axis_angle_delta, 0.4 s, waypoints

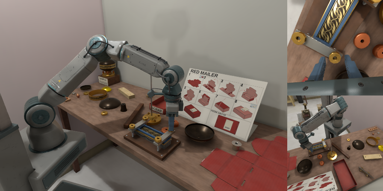R 208 -551 97, 0 0 -100, 98 20 0, 41. Base. Camera -451 -653 528, 87 29 -40, 31 -95 -3

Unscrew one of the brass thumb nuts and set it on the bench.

position: 0.0 -0.1 -1.7; rotation: 0.54 0.34 0.77 0.8
